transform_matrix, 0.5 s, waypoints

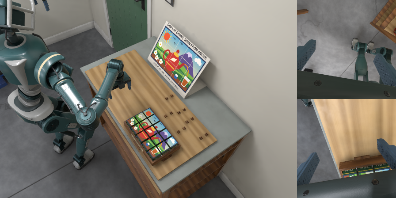R 243 -442 958, 0 0 -100, 94 -35 0, 110. L 414 358 1104, 0 0 -100, 0 -100 0, 110. Base. Camera -322 -1051 2011, 48 35 -81, 59 -81 0
right matrix: 0.349 0.937 -0.002 0.243 0.937 -0.349 0.001 -0.442 0.000 -0.002 -1.000 0.958; gripper: 0.110
left matrix: 1.000 0.001 0.000 0.414 0.001 -1.000 0.000 0.358 0.000 0.000 -1.000 1.104; gripper: 0.110
base: 0.000 0.000 0.000

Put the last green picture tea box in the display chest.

done
